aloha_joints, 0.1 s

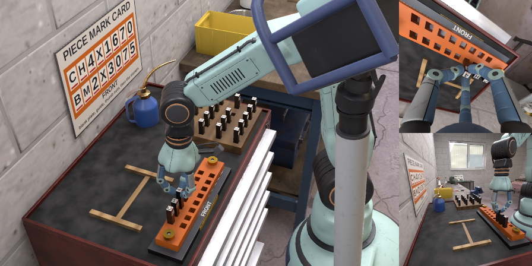R joints -23 -4 121 -2 54 -66, 323 138 105, 2 3 -100, 1 100 3, 11, tips 0 -11 146, 12 7 146, -13 8 146. Torso joints 266. Base. Camera -55 838 933, 32 -70 -64, -92 -40 -2
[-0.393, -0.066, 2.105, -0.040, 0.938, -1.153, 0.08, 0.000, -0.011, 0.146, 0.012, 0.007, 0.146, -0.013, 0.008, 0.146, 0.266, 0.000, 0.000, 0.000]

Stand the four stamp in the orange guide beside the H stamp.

[-0.392, -0.054, 2.120, -0.041, 0.911, -1.152, 0.00, 0.000, -0.010, 0.145, 0.002, 0.004, 0.141, -0.002, 0.006, 0.142, 0.266, 0.000, 0.000, 0.000]
